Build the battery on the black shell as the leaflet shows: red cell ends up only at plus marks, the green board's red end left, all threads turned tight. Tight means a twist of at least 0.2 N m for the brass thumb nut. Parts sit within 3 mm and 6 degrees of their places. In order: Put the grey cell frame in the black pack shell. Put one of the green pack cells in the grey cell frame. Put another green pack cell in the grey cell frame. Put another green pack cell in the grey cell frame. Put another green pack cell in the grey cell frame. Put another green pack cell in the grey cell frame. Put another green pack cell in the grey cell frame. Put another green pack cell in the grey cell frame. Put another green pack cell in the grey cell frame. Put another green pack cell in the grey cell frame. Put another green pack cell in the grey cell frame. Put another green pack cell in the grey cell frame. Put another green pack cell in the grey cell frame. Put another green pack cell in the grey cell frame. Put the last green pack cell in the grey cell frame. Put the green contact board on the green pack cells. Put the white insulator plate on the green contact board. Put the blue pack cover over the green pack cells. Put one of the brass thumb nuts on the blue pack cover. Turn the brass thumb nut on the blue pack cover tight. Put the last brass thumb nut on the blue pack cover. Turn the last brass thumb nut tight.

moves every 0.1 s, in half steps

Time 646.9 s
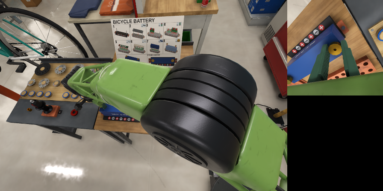C561 R426663322501600500416501555025e513549267

R500500500500550500500
R500498500500530500500
hold
hold
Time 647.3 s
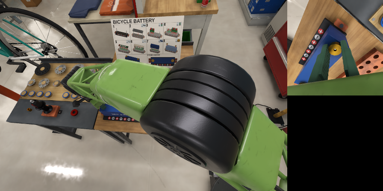C561 R426663321501600500430501572025e513549267

hold
hold
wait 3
R500496500500524500500
R500496500500546500500
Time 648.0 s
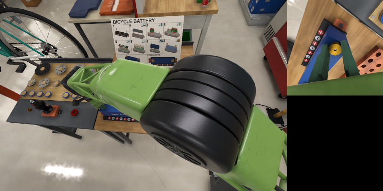C561 R426663321501600500439501579026e513549267

R500498500500556500500
R500498500500556500500
R500498500500554500500
R500500500500552500500
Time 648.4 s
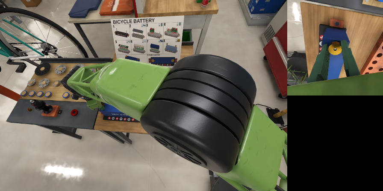C561 R426663321501600499475501597026e513549267

R500500500500552500500
R500500500500548500500
R500500500500530500500
hold
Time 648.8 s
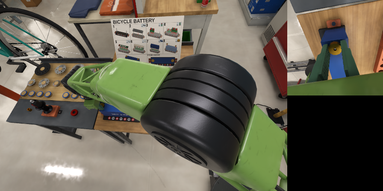C561 R426663321500600499502501600025e513549267

hold
hold
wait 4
R500502500500502500510
hold
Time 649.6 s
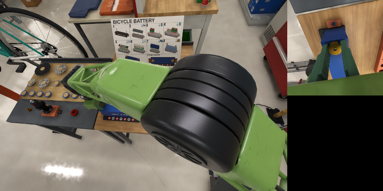C561 R426663321500600499502501600028e513549267

hold
hold
R500502500500484500500
R500502500500452500500
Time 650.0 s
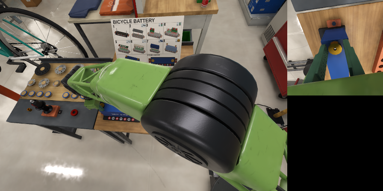C561 R426663321500600499493501600034e514548267

R500502500500428500500
R498502499500420500500
R498502499500418500500
R498502499500418500500
